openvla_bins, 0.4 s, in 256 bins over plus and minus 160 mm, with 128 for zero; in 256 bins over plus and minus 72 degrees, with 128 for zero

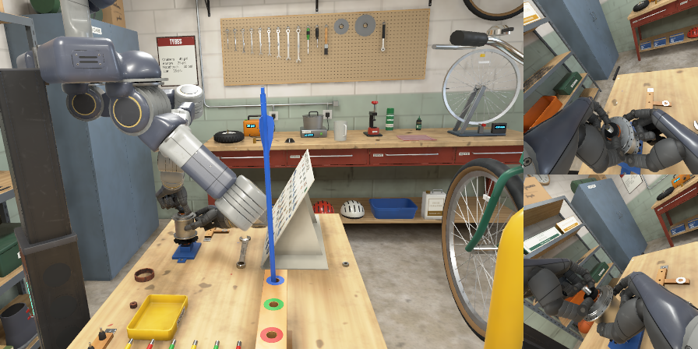R -229 152 1150, -92 36 -12, -22 -25 94, 33, tips 15 13 125, 13 79 125, 6 44 63, -10 42 57, -22 41 51. L -245 121 1137, 20 91 36, 56 20 -80, 13, tips 22 -26 108, 17 -65 109, 7 -45 63, -10 -44 56, -22 -42 51. Base. Camera 1393, -3 -97 -26

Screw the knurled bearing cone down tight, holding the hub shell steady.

128 128 128 128 128 128 80 125 92 140 124 169 139 128 128 132 128 127 131 128 128 130 128 128 128 128 128 128 0 127 128 128 128 128 128 128 128 128 128 128 128 128 128 128 128 128 128
